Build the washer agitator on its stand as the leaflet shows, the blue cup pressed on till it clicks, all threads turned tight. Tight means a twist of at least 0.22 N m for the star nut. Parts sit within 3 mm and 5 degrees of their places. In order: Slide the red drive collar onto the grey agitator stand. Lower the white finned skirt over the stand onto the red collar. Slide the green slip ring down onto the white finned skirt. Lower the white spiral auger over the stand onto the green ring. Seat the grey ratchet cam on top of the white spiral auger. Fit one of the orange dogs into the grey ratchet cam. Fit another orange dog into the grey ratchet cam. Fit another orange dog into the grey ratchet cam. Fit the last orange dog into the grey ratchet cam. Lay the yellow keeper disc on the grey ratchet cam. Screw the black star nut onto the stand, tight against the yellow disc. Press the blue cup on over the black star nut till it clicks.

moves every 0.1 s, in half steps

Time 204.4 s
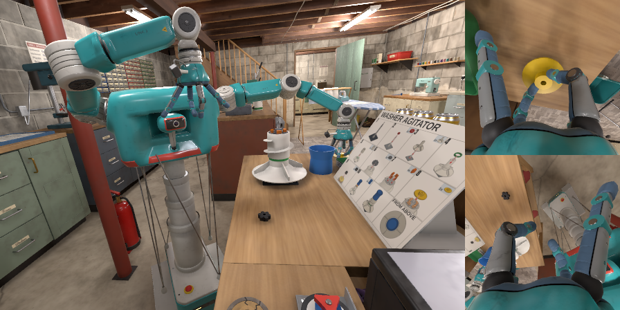C518 R475515399500600500451500587031t500478624i592500613m500522623r405500610e406480390 L632587507500600500417500556022t500518622i586500617m500482622r410500614e568504520

L493448497t500495498i498500501m500507497r506500504
L485444494500502500500i497500502r506500504
L476440489500504500500i495500503r506500504
L465438485500504500500r506500503
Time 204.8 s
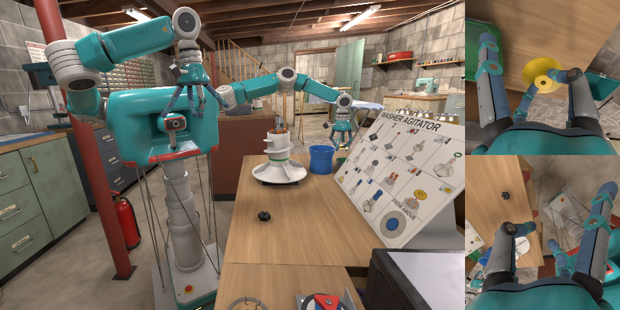C518 R475515400500600500451500587031t500478624i592500613m500522623r405500610e406480390 L628576505500600500418500557023t500518622i582500619m500482622r417500618e566495526

L457434479500504500500i498500501r506500503
L447430476500506500500i498500501
L439426470500508500500r505500502
L431426467500508500500
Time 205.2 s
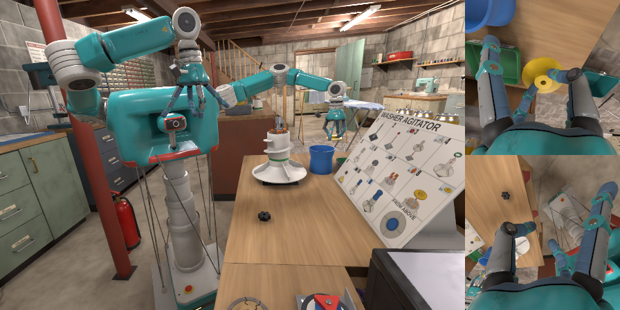C518 R475515400500600500451500587031t500478624i592500613m500522623r405500610e406480390 L616561499500600500421500561023t500518622i580500620m500482622r423500621e560489538

L426428465499508502500t500493497i498500501m500509496
L420428463499510502500
L413426458500510500500t500492497m500511495
L406428456500510500500t500490496m500514494
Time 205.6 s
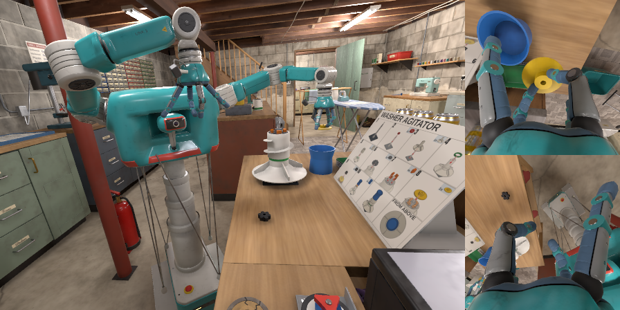C518 R475515400500600500451500587031t500478624i592500613m500522623r405500610e406480390 L598546490500600499425501567023t500518622i579500621m500482622r424500621e555487547

L406432456501510503500t500489495i499500500m500516492
L408438456501510503500t500488494m500518491
L411446458499510502500t500486493i499500500m500520490
L413452458500508500500i498500501
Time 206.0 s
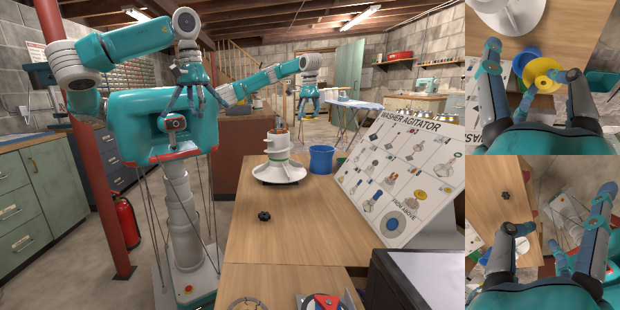C518 R475515400500600500451500587031t500478624i592500613m500522623r405500610e406480390 L579534481500600499430500572022t500518622i577500621m500483622r424500621e554486549

L415458459500508500500t500488494m500517492
L418464458499508502500t500493497i498500501m500510496r501500501
L422472462499506502500t500494498m500508497
L429480467
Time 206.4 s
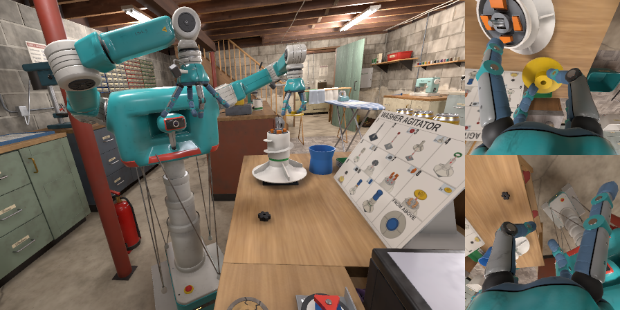C518 R475515400500600500451500587031t500478624i592500613m500522623r405500610e406480390 L561527472500600500434500575023t500518623i576500622m500482623r425500622e556485544

L438488472t500494497m500509496
L447494476499502502500
L458500480
L471502487
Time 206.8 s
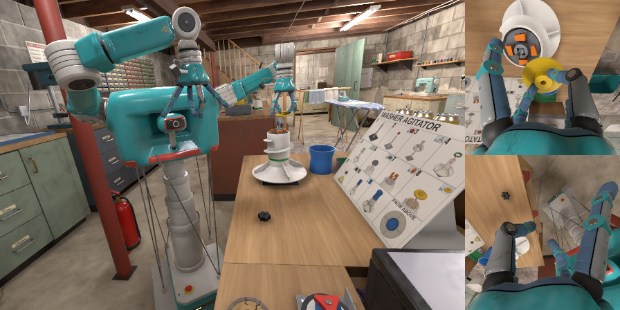C518 R475515400500600500451500587031t500478624i592500613m500522623r405500610e406480390 L551527467499600500435500576023t500518623i575500622m500482623r425500622e559484539

L485500494
hold
hold
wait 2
L486500482
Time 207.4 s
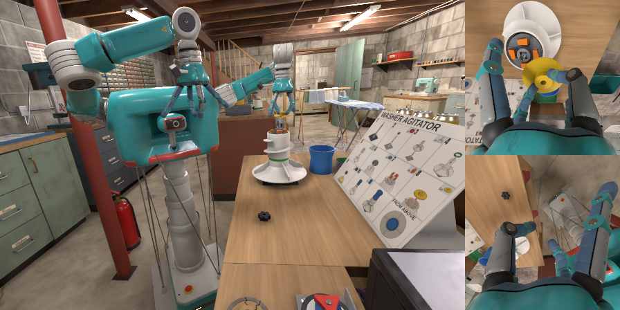C518 R475515400500600500451500587031t500478624i592500613m500522623r405500610e406480390 L550527467499600500435500576023t500518623i575500622m500482623r425500622e559484538

L473500464499500497500
L470500456
L472500461
L481504476
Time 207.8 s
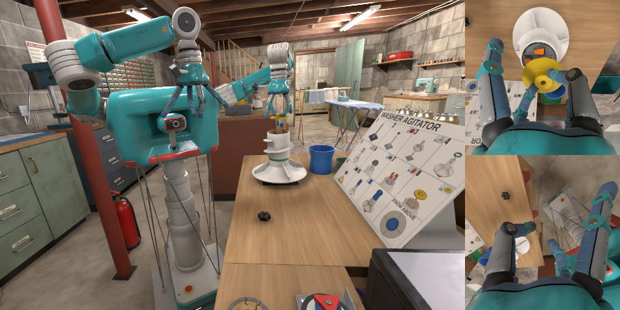C518 R475515399500600500451500587031t500478624i592500613m500522623r405500610e406480390 L544527458500600499435501576023t500518623i575500622m500482623r425500622e562483528

L491508490
hold
L499500502
hold
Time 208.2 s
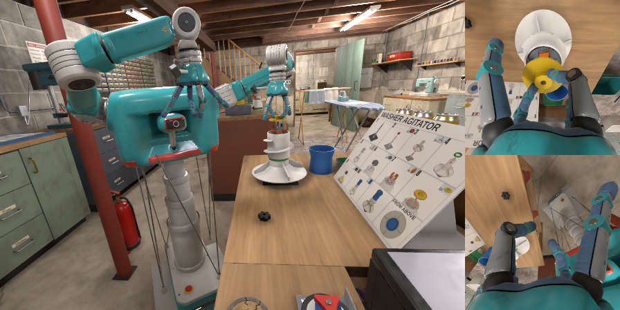C518 R475515400500600500451500587031t500478624i592500613m500522623r405500610e406480390 L543529457500600499435501576023t500518623i575500622m500482623r425500622e563483526

hold
L499500502
L499504502
L499508502
L499508502
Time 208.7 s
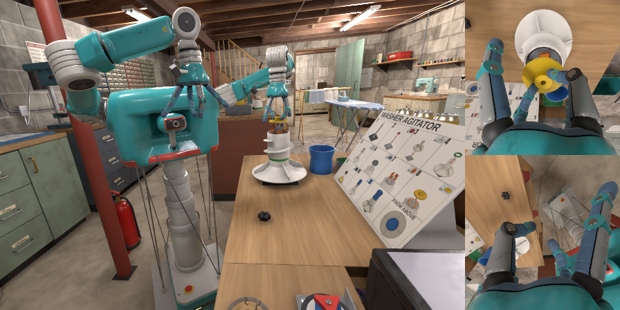C518 R475515400500600500451500587031t500478624i592500613m500522623r405500610e406480390 L543530457500600499435501576023t500518623i575500622m500482623r425500622e563483526

L499508502
L499508502
L499508502
L500508500
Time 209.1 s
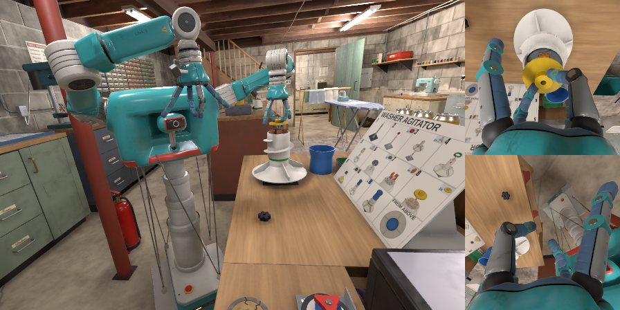C518 R475515400500600500451500587031t500478624i592500613m500522623r405500610e406480390 L543533457500600499435501576023t500518623i575500622m500482623r425500622e563483526

L498508499
L497508501
L499508502
L500508500
